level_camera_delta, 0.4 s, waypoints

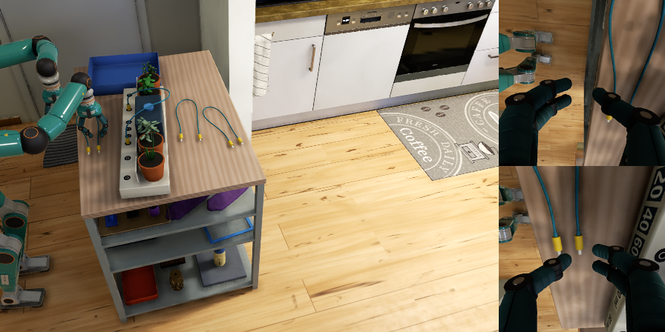R -587 1210 1410, 4 100 -7, 96 -2 28, 25, tips 0 -21 146, 12 21 147, -12 21 147. L -736 1192 1475, 0 100 -6, 95 1 31, 25, tips 0 22 145, 12 -20 147, -12 -20 146. Base. Camera 1293, 2 70 71, 100 -2 0

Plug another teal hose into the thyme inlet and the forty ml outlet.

R496553498500500500488t500509497i500493498m500493498 L500500500500500500499t500501500i500500500m500500500 B500500500
